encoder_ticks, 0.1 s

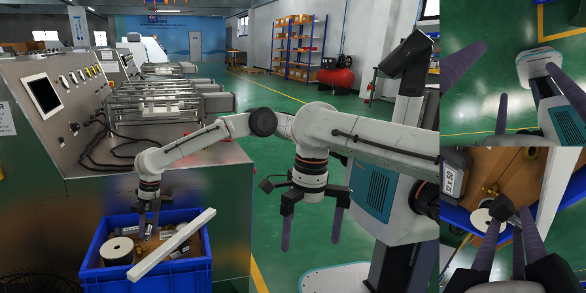R joints 113 -1 16 42 8 -74 -56, 839 -143 661, 15 6 -99, -99 5 -15, 38. L joints 143 53 63 117 87 113 -160, 468 209 855, 0 0 -100, 0 -100 0, 116. Torso joints 422. Camera 752 683 1252, -19 -92 -34, -98 20 -1
3330,2039,2226,2523,2138,1206,1408,38,3672,2653,2764,3380,3035,3332,230,116,422

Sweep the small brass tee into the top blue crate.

3344,2044,2230,2527,2145,1185,1415,35,3671,2652,2764,3379,3034,3332,230,116,422
